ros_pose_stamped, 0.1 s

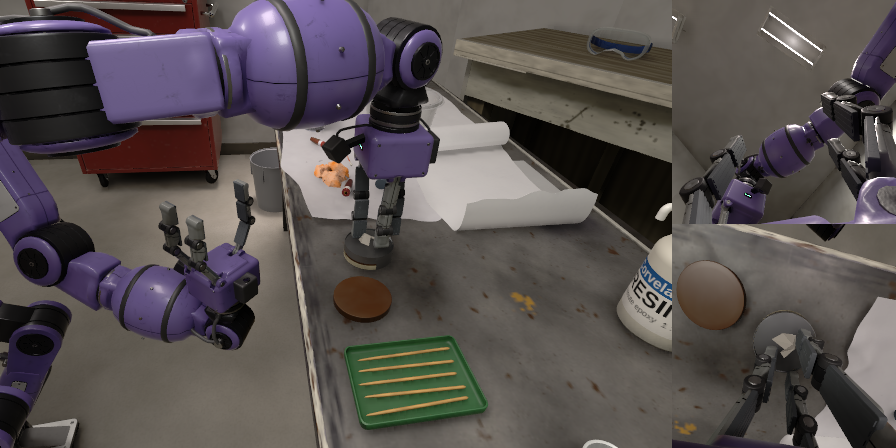R 824 -125 824, 0 0 -100, -2 100 0, 17. L 588 -91 862, 0 0 100, -71 -71 0, 94. Camera 657 -597 1169, 17 81 -56, 98 -17 5
right_pose: {position: {x: 0.8245, y: -0.1250, z: 0.8241}, orientation: {x: -0.009, y: 1.000, z: -0.001, w: 0.001}}
right_gripper: {position: 0.0172}
left_pose: {position: {x: 0.5876, y: -0.0911, z: 0.8617}, orientation: {x: -0.001, y: 0.001, z: 0.924, w: 0.381}}
left_gripper: {position: 0.0937}

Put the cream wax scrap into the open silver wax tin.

right_pose: {position: {x: 0.8243, y: -0.1249, z: 0.8240}, orientation: {x: -0.009, y: 1.000, z: -0.001, w: 0.000}}
right_gripper: {position: 0.0343}
left_pose: {position: {x: 0.5876, y: -0.0911, z: 0.8615}, orientation: {x: -0.001, y: 0.001, z: 0.924, w: 0.381}}
